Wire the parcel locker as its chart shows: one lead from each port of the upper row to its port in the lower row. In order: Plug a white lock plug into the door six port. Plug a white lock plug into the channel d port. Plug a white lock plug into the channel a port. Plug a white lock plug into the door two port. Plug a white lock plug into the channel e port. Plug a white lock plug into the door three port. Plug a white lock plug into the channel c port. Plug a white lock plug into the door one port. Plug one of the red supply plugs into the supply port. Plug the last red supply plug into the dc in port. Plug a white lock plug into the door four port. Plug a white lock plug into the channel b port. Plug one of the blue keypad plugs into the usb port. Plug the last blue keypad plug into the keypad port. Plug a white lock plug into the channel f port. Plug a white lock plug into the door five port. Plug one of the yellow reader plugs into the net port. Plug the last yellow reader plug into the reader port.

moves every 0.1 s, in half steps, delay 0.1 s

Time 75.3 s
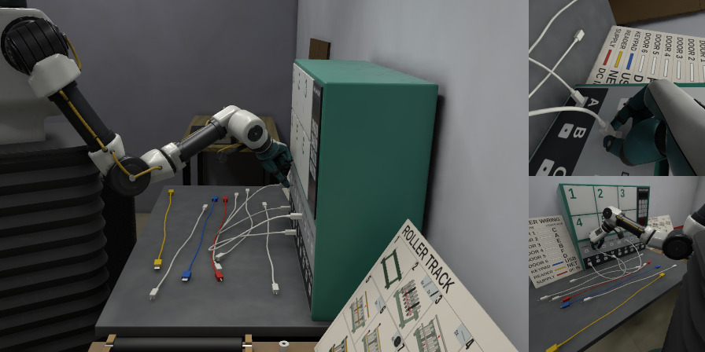C517 R517605592559581497503502600000t516537624i516559625m507544564r490543557l479541552e420587544

R509496499497498499500t501519493
R511496498497498499500
R512496499497496499500
R512496499i503482493
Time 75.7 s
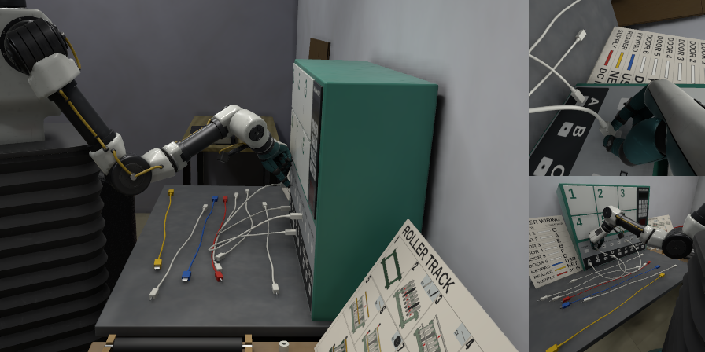C517 R517605592559580497500504600000t515537624i516559625m507546563r490542556l479541551e421586544

R512496499
hold
hold
R507496500t501512496i502488496
R503496501t500503499i500497499
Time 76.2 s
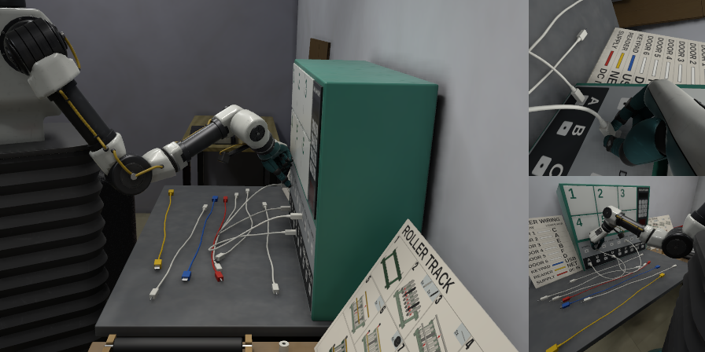C517 R518605592560580497500504600000t515537624i516559625m507546563r490542556l479541551e421586544

R500496500t500498500i500501500
R497498499t500496500i500503500
R493500500501498497500t500493500i500505500m500500501r500500501
R491502501504496492500t500493500i499506500m500498504r500499502l500499502
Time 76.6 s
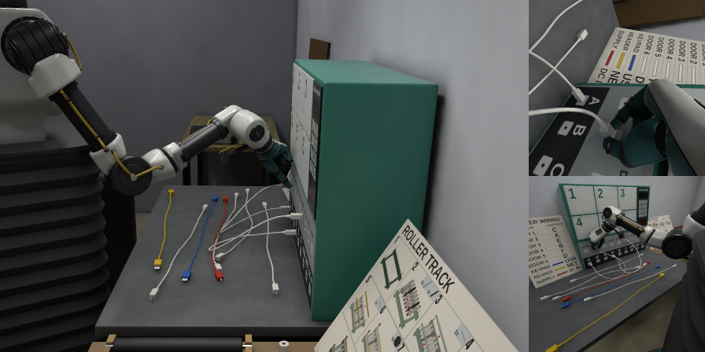C517 R517605592560580497499504600006t515533624i516563625m507546563r490542557l478541551e420587544

R487502502506496491500t500496500i500503500m500497506r500498506l501498506
R486502500505496489500i499500500m499500505r500499504l500499504
R489500502504498492500i500498500m499500503l500499505
Rm500500502r500500502l500499504
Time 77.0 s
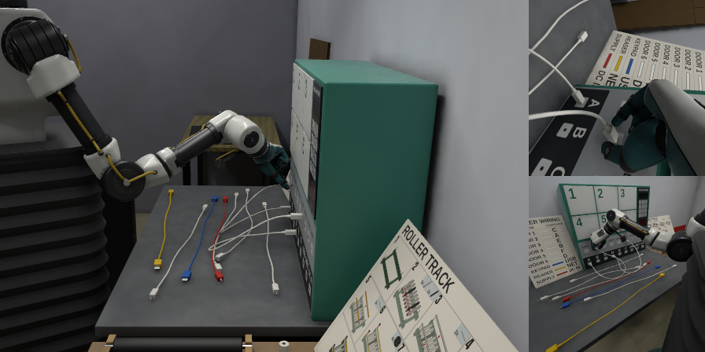C517 R516606592566576502497500600011t515529624i515566626m506544569r490541561l478540556e416589541

Ri500499500m500500502l501499503
Rm500500502r500500502
Rt500505500i501495500m500500504r500499503l501500501
R494496499500496500500
R493496497499492498500t500505500i501494500
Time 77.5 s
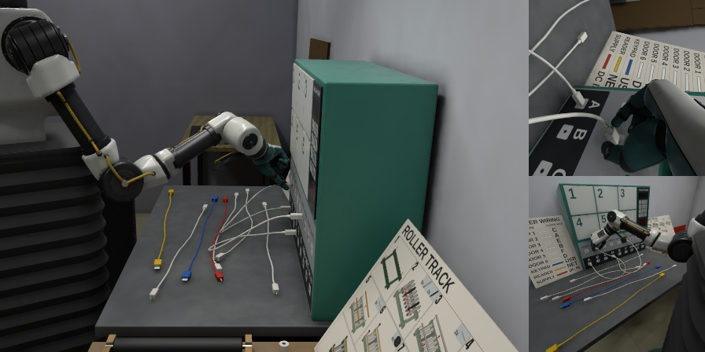C517 R515606592565576502497500600007t515531624i516563626m506543573r490540565l479539559e416589541

Rt500505500i500494500r500500501
R496498501500498500500t500505500i500494500
Rt500502499i500497499
Rt500506498i501493497m500500499r500500499l500501499
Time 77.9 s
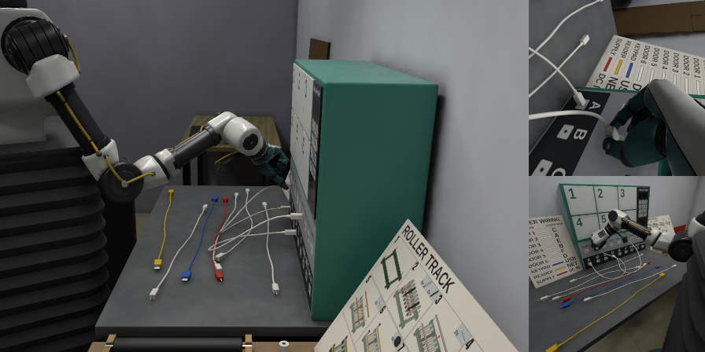C517 R515606592566575504493500600002t515534625i516559627m507543574r490540566l479539560e416589540

Rt501510496i502489495m500500497r500500497l500500497
R497496499t502512496i502489496l501500497
Rt502512496i502489496m500500497r500500497l501500497
Rm500500497r500500497l501501497
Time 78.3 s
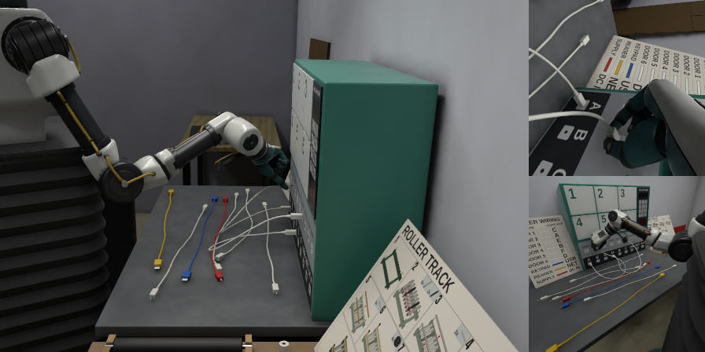C517 R515606592566575504493500600001t515535624i516558625m507543571r490540563l479539557e416589540

Rm500500497
R494494499m500500497r500500497l500500498
Rm500500497r500501497l500500498
hold
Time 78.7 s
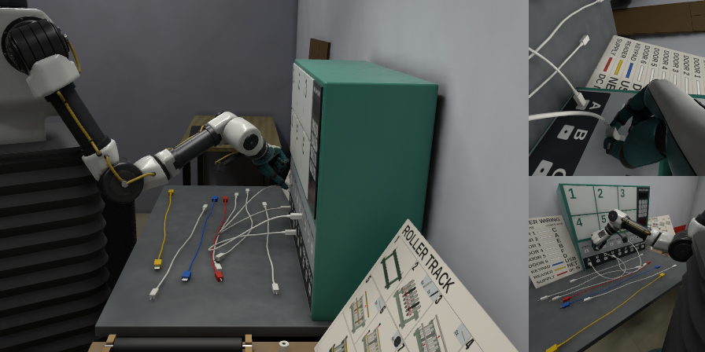C517 R515606592566575504493500600001t515535624i516558625m507544568r490540560l479540554e416590539

Rm500500497r500501498l500501498
hold
Rt502513496i502487496m500501498r500501498l500501499
R498496501498502501500t503523491i504477490r500502499
R498494501497504502500t505533484i506467482l500501500
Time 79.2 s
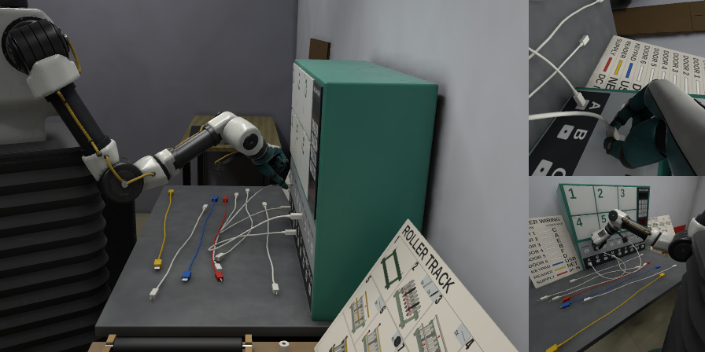C517 R515606592566575504493500600001t515535624i516558626m507544564r490541557l478541552e416589540

R501494502497502502500
R504494499498498501500i506467482m500500499r499501499l500501499
R507494500497496499500
R509494499496496498500t505532484
